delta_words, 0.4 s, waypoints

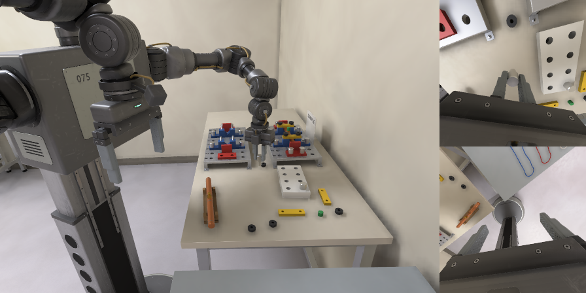R -165 221 421, 0 100 0, -42 0 -91, 110. L 134 505 926, 0 100 0, 85 0 -53, 23. Camera 611, -3 43 90, 100 6 0

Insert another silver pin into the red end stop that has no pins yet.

R near 1 tipaway 0 L left 90 up 3 away 111 ccw 15 close 23
